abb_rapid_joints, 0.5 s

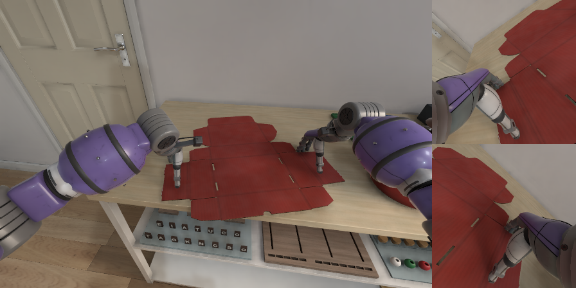R joints 98 25 -43 51 51 -68 -4, 721 -234 780, -9 -2 -100, 96 26 -10, 96, tips 15 -12 123, 21 106 124, 4 106 125, -13 107 122. L joints 89 38 -55 97 37 -88 60, 606 185 781, -10 -2 -100, -96 -26 10, 96, tips 15 12 123, 21 -106 124, 4 -107 125, -13 -107 122. Torso joints 301. Base. Camera 206 12 1197, 80 11 -60, 13 -99 0
T_ROB_R: MoveAbsJ [98.1,25.4,-42.5,50.8,51.1,-67.7,-3.6], vmax, fine, tool0;
T_ROB_R: g_MoveTo 96.0;
T_ROB_R: Set_thumb [15.0,-12.1,123.0];
T_ROB_R: Set_index [21.0,106.1,124.1];
T_ROB_R: Set_middle [3.9,106.3,125.0];
T_ROB_R: Set_ring [-12.5,106.7,121.6];
T_ROB_L: MoveAbsJ [89.5,38.3,-55.3,97.1,36.6,-88.0,60.1], vmax, fine, tool0;
T_ROB_L: g_MoveTo 96.0;
T_ROB_L: Set_thumb [15.0,12.1,123.0];
T_ROB_L: Set_index [21.1,-106.0,124.1];
T_ROB_L: Set_middle [4.3,-106.8,125.3];
T_ROB_L: Set_ring [-12.5,-106.9,121.6];
Set_torso [301.2];
Set_base [0.0,0.0,0.0];

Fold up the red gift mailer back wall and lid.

T_ROB_R: MoveAbsJ [98.2,25.2,-42.6,50.4,51.2,-67.9,-3.9], vmax, fine, tool0;
T_ROB_R: Set_thumb [14.9,-12.0,123.1];
T_ROB_R: Set_index [21.1,105.6,124.3];
T_ROB_R: Set_middle [4.5,105.2,125.6];
T_ROB_R: Set_ring [-12.6,106.7,121.6];
T_ROB_L: MoveAbsJ [89.4,38.3,-55.3,97.0,36.7,-88.0,60.0], vmax, fine, tool0;
T_ROB_L: Set_thumb [15.0,12.0,123.1];
T_ROB_L: Set_index [21.1,-105.7,124.2];
T_ROB_L: Set_middle [4.0,-106.5,125.4];
Set_base [-22.1,4.1,0.0];
